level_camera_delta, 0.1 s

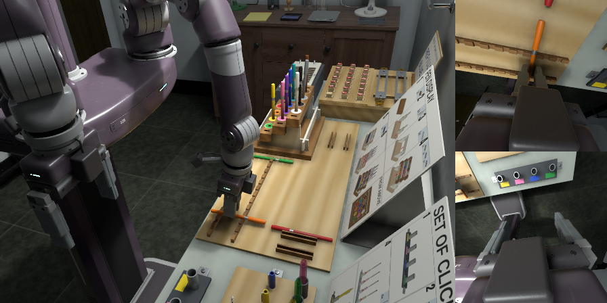R -234 365 400, 0 100 0, -35 0 -94, 94. L -38 616 663, -14 99 6, -37 1 -93, 16. Base. Camera 1459, -4 56 83, 100 8 0

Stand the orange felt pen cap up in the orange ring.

R500500500500500500500 L500500500500500500500 B500500500
